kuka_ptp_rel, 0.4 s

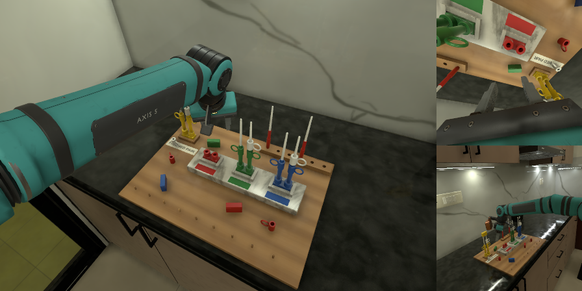R joints 20 11 92 9 62 -41, 790 -235 114, 30 4 -95, -29 95 -5, 51. Camera 286 -381 587, 66 19 -72, 22 -97 -6

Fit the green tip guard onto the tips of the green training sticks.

PTP_REL {A1 -0.81, A2 0.22, A3 4.82, A4 2.52, A5 -8.06, A6 4.15}
